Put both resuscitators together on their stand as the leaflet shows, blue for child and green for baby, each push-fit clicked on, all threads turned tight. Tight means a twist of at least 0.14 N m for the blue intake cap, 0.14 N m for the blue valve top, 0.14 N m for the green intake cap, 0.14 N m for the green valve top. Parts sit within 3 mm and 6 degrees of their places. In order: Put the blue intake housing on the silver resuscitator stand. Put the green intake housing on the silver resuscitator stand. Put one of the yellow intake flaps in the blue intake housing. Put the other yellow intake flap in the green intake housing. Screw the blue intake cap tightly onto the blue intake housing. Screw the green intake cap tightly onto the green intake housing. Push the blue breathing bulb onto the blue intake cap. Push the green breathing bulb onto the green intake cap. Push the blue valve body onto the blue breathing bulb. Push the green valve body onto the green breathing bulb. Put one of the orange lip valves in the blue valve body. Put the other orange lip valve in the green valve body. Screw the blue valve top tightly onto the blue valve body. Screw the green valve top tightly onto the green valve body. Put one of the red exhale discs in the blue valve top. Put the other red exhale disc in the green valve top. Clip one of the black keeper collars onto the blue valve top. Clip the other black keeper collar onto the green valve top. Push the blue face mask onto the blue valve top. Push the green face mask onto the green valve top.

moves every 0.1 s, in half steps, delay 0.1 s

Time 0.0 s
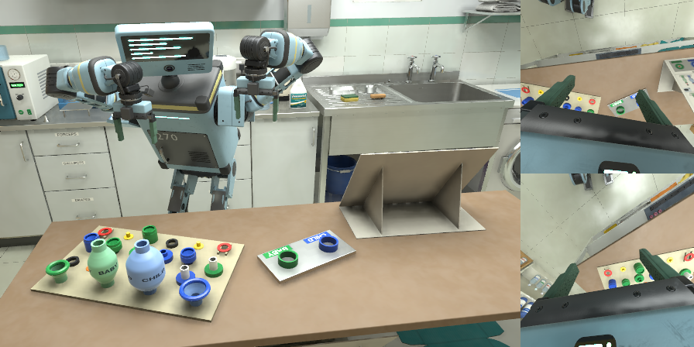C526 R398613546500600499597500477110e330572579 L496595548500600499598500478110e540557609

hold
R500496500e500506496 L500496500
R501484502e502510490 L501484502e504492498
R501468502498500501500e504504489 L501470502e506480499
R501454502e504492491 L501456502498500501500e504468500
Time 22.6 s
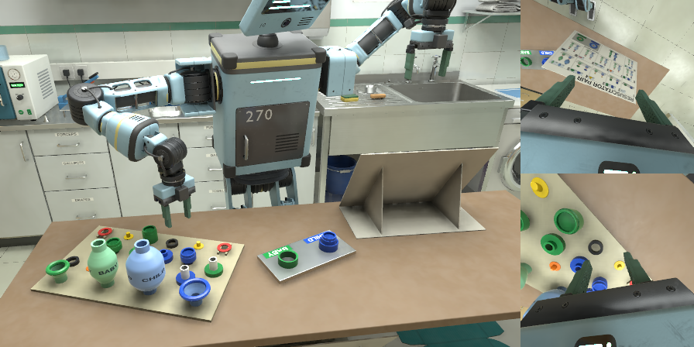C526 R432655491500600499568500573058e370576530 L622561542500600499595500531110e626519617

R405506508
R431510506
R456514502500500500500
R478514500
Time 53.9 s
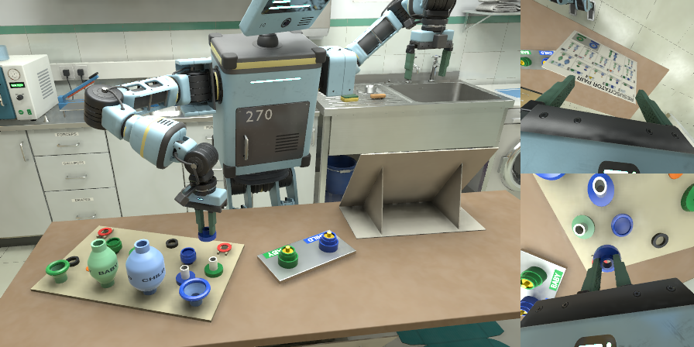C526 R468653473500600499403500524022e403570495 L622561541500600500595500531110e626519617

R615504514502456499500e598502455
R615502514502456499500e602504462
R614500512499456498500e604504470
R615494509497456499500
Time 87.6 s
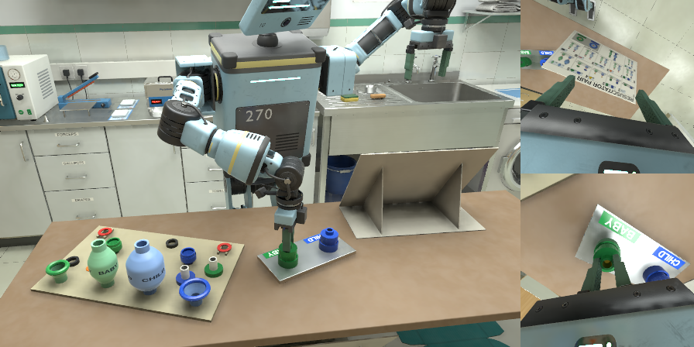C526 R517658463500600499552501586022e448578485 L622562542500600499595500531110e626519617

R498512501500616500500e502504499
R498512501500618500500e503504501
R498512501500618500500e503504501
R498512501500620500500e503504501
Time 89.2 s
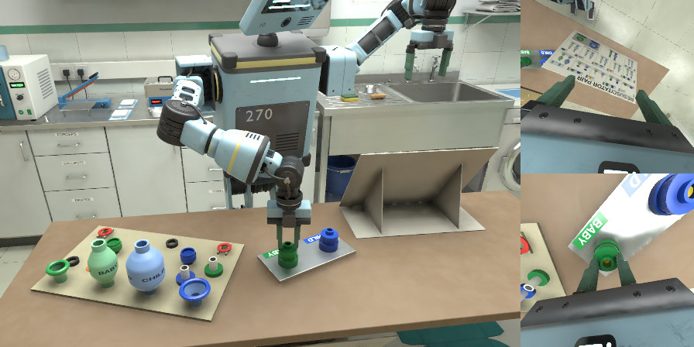C526 R517658464500600499599500517032e448578485 L622562541500600499595500531110e626519617

R500500500500384500500
R500500500500384500500e500500500
R500502500500386500500
R500500500500384500500
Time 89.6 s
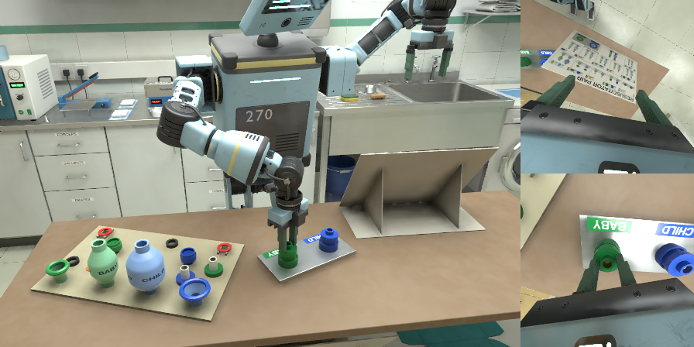C526 R517658464500600499552500586032e448578485 L622562541500600499595500531110e626519617

R500502500500384500500e500500500
R500500500500386500500
R500500500498386501500
R500502500498386501500e500500500
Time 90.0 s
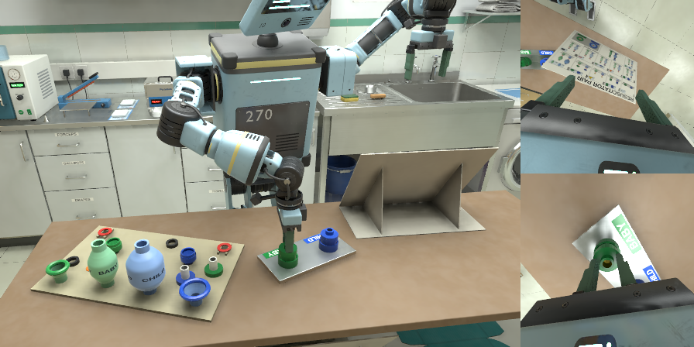C526 R517658464500600499470501595032e448578485 L622562541500600499595500531110e626519617

R500502500500384500500
R500500500500386500500
R500500500500386500500e501498502
R500502500500384500500
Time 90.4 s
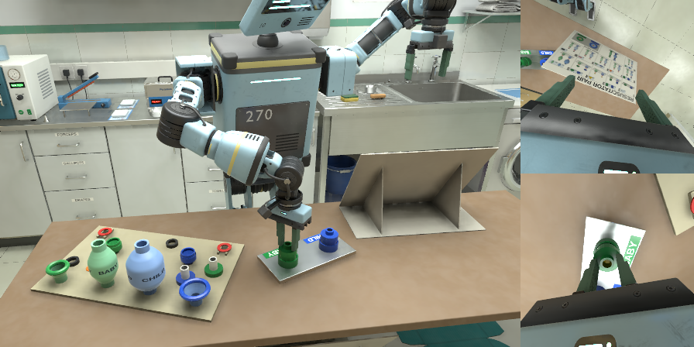C526 R517658463500600499413501549032e447579485 L622562541500600499595500531110e626519617

R500500500500390500500
R498504501501424502500
R500502500498462501468
R500502500500484500500
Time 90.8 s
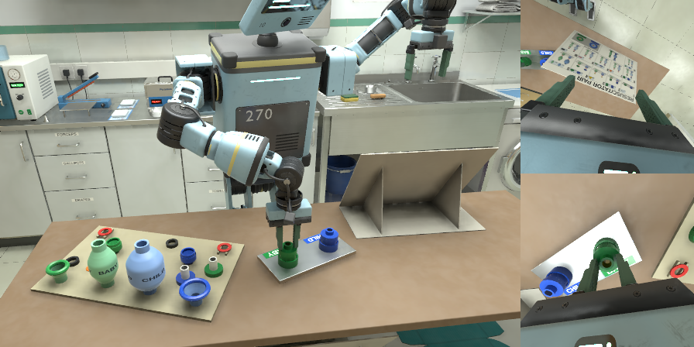C526 R517658463500600500403500474032e448579485 L622562541500600499595500531110e626519617

Re502494499
R500500500
hold
hold
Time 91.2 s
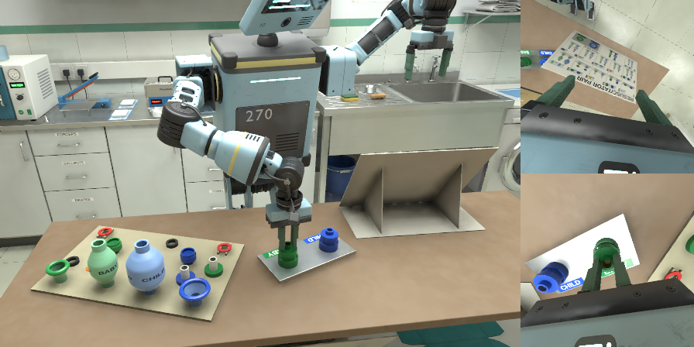C526 R517659464500600500405500470022e448578485 L622562541500600499595500531110e626519617

R500508500
R500516500500508500500
R500522500500548500500
R500528500500592500500
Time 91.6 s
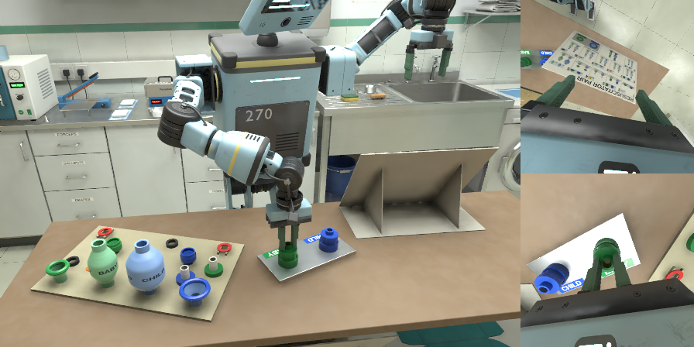C526 R517659464500600499401500484022e448579485 L622562542500600499595500531110e626519617

R500532500500614500500e504514500
R500536500500618500500e504514500
R498538501500618500500e502518499
R498538501502618499500e500520500
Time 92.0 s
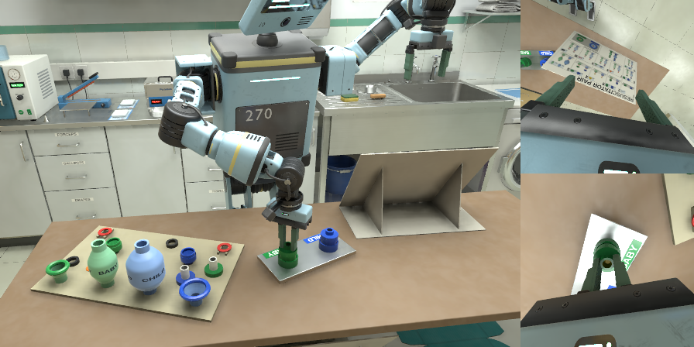C526 R517659464500600499423501564022e449579485 L622562542500600500595500531110e626519617

R498538501502618499500e501518502
R498538501502618499500e503518501
R498538501500620500500e501518502
R498538501500618500500e501520502
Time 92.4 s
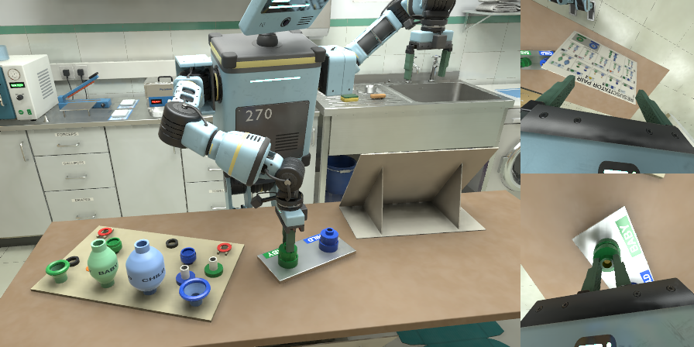C526 R518659463500600499499501600022e449579485 L622562542500600500595500531110e626519617

R498538501502618499500e501518502
R498538501502618499500e500518500
R498538501500620500500e500518500
R496538502500620500500e501518502
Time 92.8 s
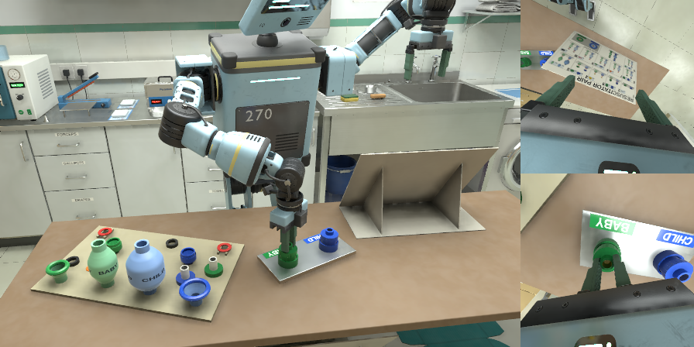C526 R518659463500600499568501573022e449579485 L622562542500600500595500531110e626519617

R496538502502618499500e499518503
R496538502502618499500e501518502
R499538503500618500500e501520502
R499538503500614500500e501520502
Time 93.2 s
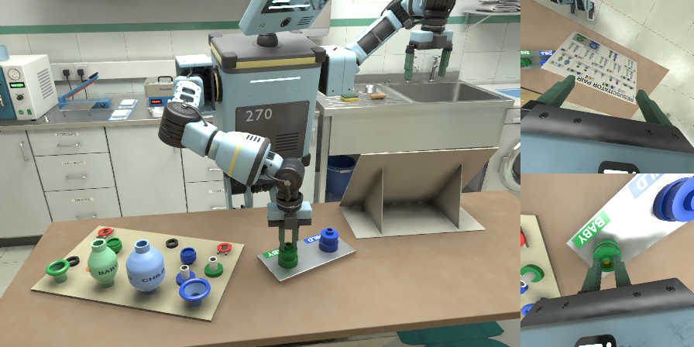C526 R517659463500600499599500484022e449579485 L622562542500600499595500531110e626519617

R500502496500486500500 L502502495
R500502496
hold
hold
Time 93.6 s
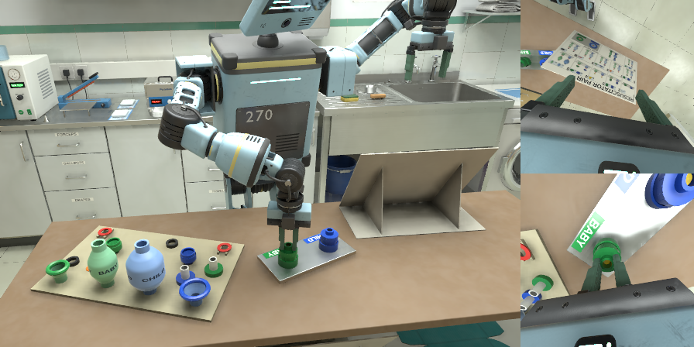C526 R518659463500600500599500490022e448580484 L622562541500600500595500532110e626519617

hold
R501500497500500500516
R501498497
R500498500
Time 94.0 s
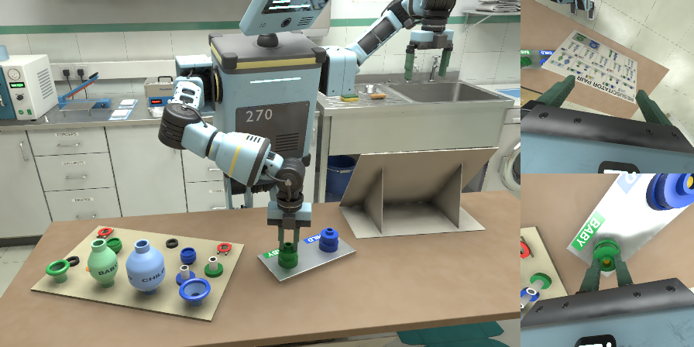C526 R518659463500600499600500490038e448579485 L622562541500600499595500531110e626519617

hold
hold
hold
hold
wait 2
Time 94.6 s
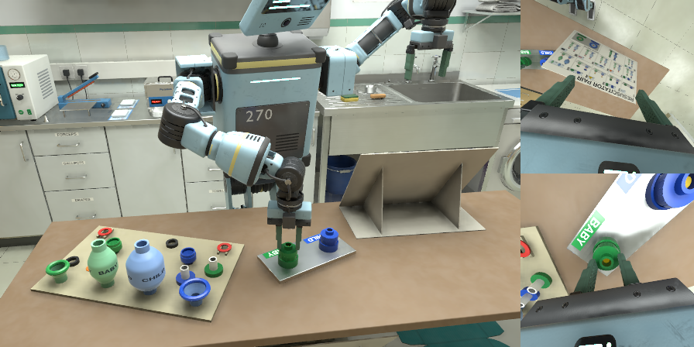C526 R518658463500600499600500490038e448579485 L622562541500600499595500531110e626519617

hold
R500504500
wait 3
R498480501
R490456498e484470499
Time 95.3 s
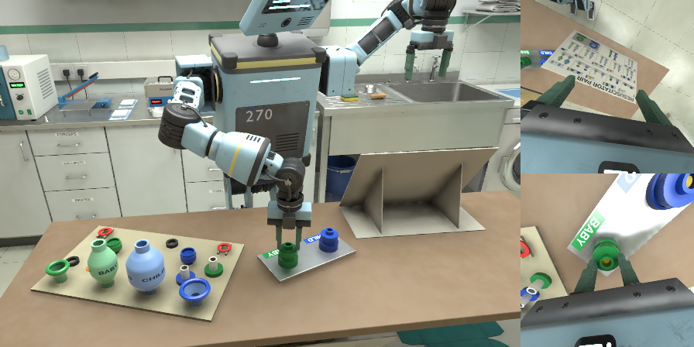C526 R518658463500600499600500490038e448579485 L622562541500600499595500531110e626519617

R461446489500498500500e459462498
R429450480e431466501
R402456471500498500500e409472506
R386458466500496500512e399474513
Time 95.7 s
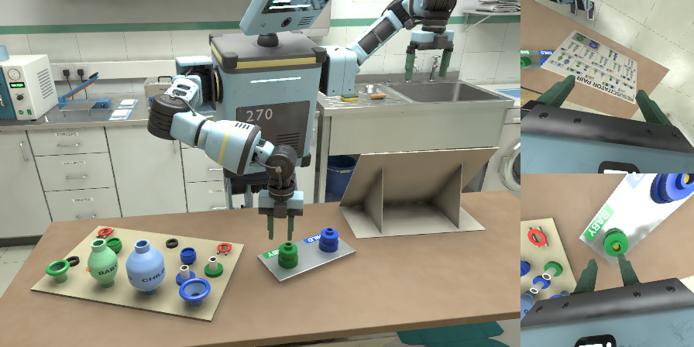C526 R507647460500600499600500491038e434571485 L622562541500600499595500531110e626519617

R379462465502496499500e398480520
R379466465503496501500e404484526
R376468464e410488530
R376472464500496500500e416492533
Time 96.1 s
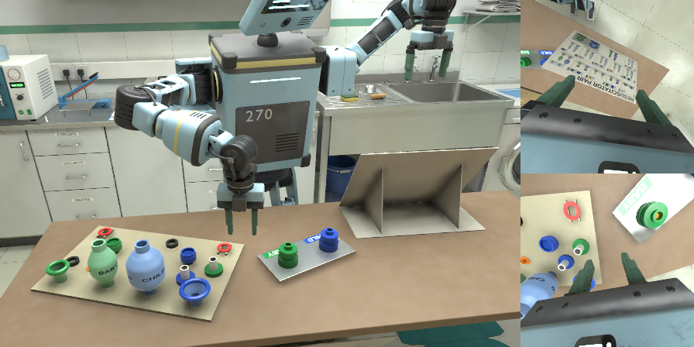C526 R481639453500600499600500494050e413567491 L622562541500600499595500531110e626519617

R376474464500496500500e422494537
R376472464e433496536
R377478466501498502500e440498537
R381480464500496500500
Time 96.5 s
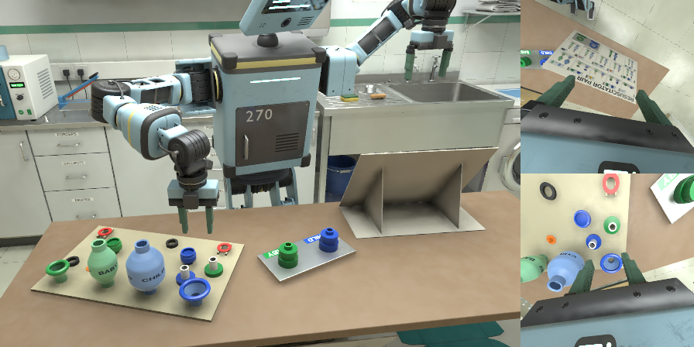C526 R454633445501600500600499496050e398566499 L622562541500600499595500531110e626519617

R393486466
R408494473501498502500
R435504481
R458512488
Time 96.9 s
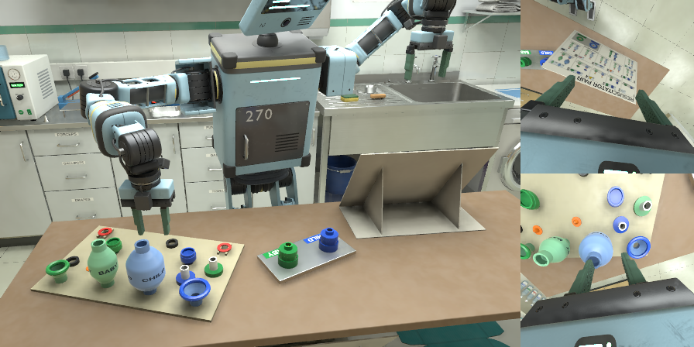C526 R432630439501600500600499499050e391568504 L622562541500600499595500531110e626519617

R481512494
R494508496
R500506500500498500500
hold
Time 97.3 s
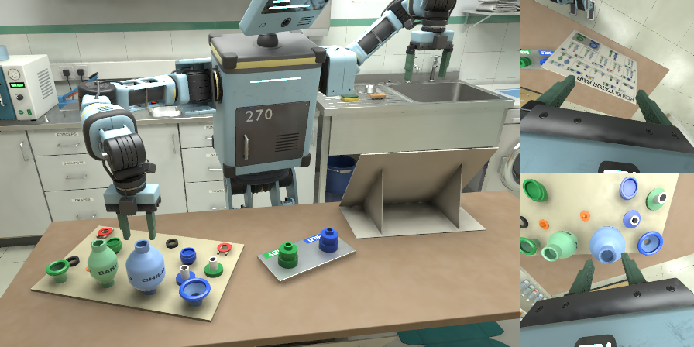C526 R428632438500600500600500499050e390569504 L622562541500600499595500531110e626519617

hold
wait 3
R502498499
hold
hold
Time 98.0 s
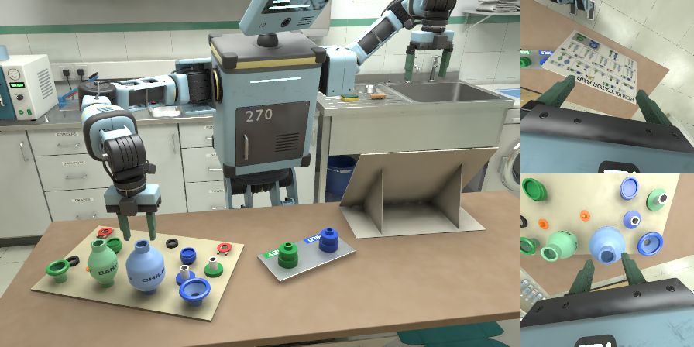C526 R428632438500600500600500499050e391569504 L622562541500600499595500531110e626519617

hold
R500516500
R498530501498502501500
R498534501e503504496
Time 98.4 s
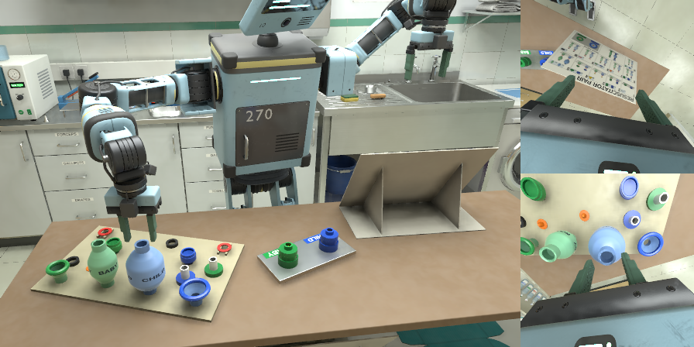C526 R428636438500600500600500499050e391570504 L622562541500600499595500531110e626519617

R500526500
R502516499
R500510500
hold
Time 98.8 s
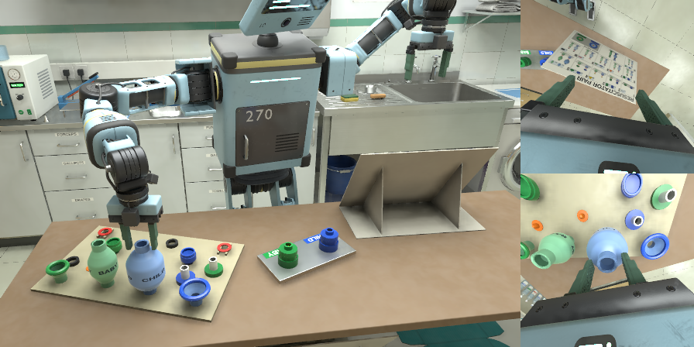C526 R428640438500600499600500498050e391570504 L622562541500600499595500531110e626519617

hold
hold
R500500500500500500460
R500500500500500500460
R500500500500500500460
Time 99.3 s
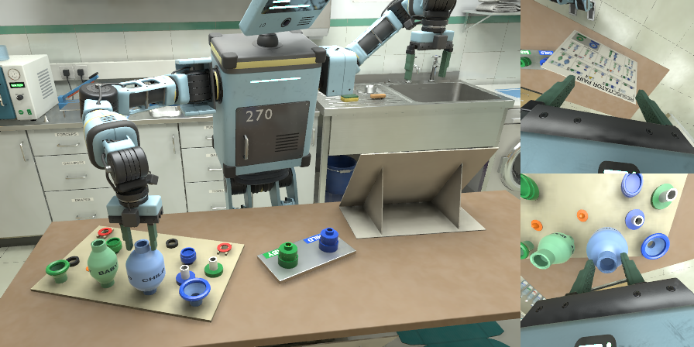C526 R428640438500600499600500498033e391570504 L622562541500600499595500531110e626519617

hold
hold
hold
R501478502
R506454504
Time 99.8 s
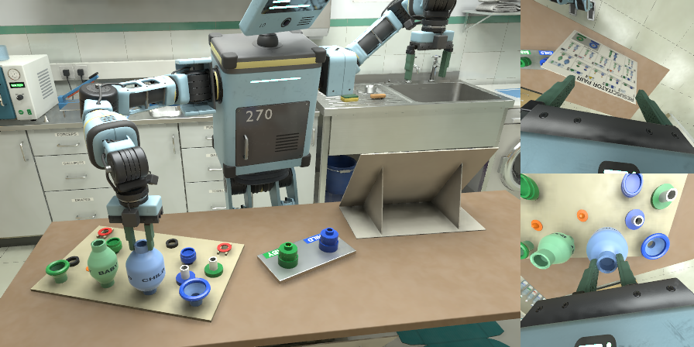C526 R428638438500600499600500499032e391570504 L622562541500600500595500531110e626519617

R527436509
R552436519
R573446526501498502500
R585460531e527478482
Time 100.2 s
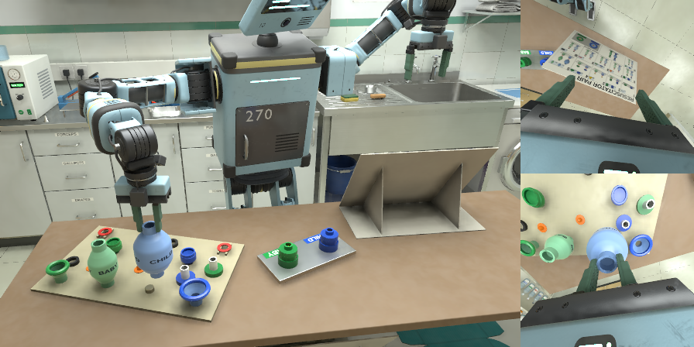C526 R438626442500600499600500499032e392566503 L622562541500600499595500531110e626519617

R590472533500498500500e530478480
R590478533e534484478
R591484535502498499500e539488476
R591486535502496499500e544484476
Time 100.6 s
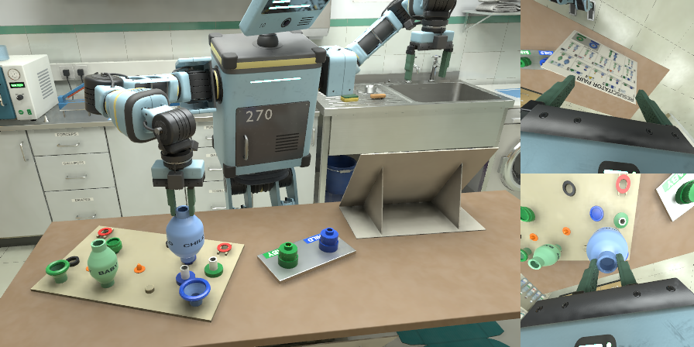C526 R458620448499600500600501500032e400562498 L622562541500600500595500531110e626519617

R593488534e548484476
R593490534499498498500e553486476
R591494535
R591496535500498500500
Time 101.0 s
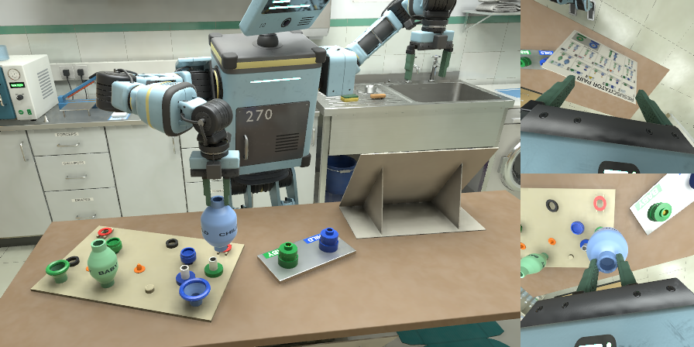C526 R478618456500600499600500502032e411559493 L622562541500600499595500531110e626519617

R593496534
R593494534500498500500e571488480
R593496534e572488484
R593496534499498498500e574492487
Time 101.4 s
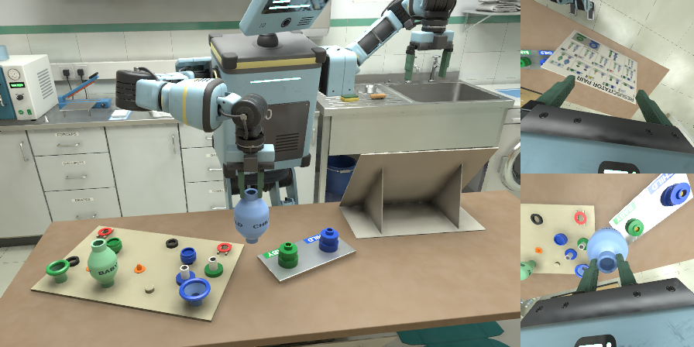C526 R496618462499600499600501503032e422557489 L622562541500600500595500531110e626519617

R593496534e578494490
R591496535500498500500e580494493
R592500536e583498496
R593498534500498500500e584498502
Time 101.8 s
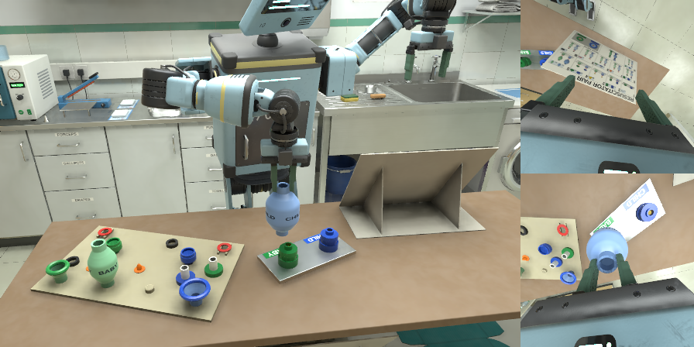C526 R519617470499600499600501505032e444556486 L622562541500600500595500531110e626519617

R593498534499496498500e586500506
R591500535e584502511
R589506534500498500500e584506516
R580508529e579508518
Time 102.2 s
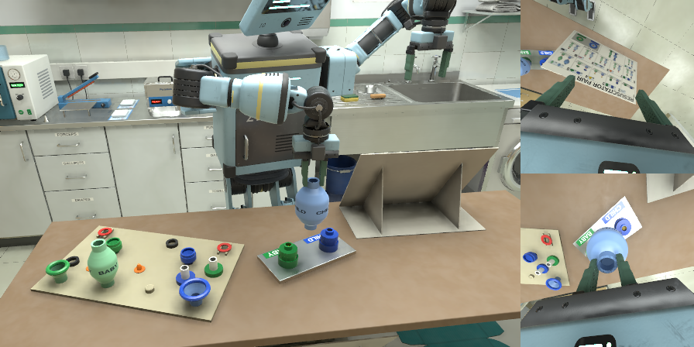C526 R539617477500600499600500507032e463556489 L622562541500600499595500531110e626519617

R558518522e556514514
R539520514e536514509
R519516506e518508504
R505510502
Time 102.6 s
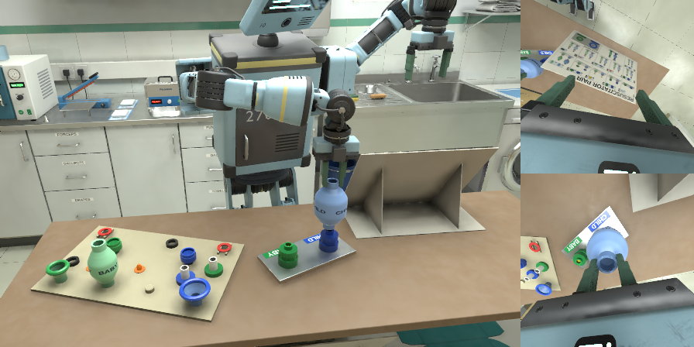C526 R548621480499600499600501507032e472559491 L622562541500600500595500531110e626519617

hold
hold
hold
R500504500
R500508500
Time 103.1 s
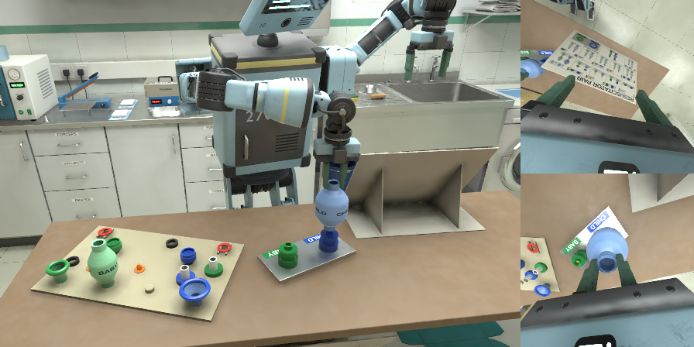C526 R548622480500600499600500507032e472559491 L622562541500600499595500531110e626519617

R500510500
R500508500
R499508503
R499508503
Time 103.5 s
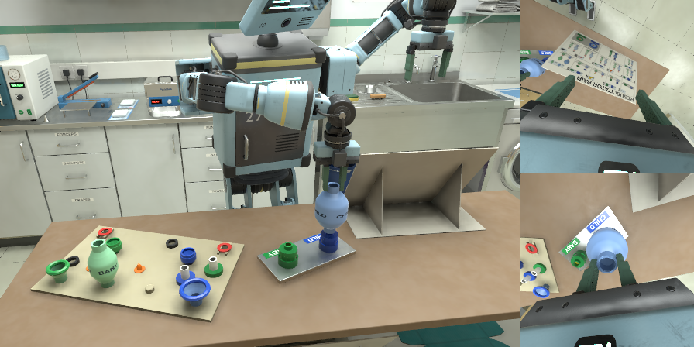C526 R548624480500600499600500507032e473560490 L622562541500600499595500531110e626519617

R500510500
R499508498
R500508500500498500500
hold
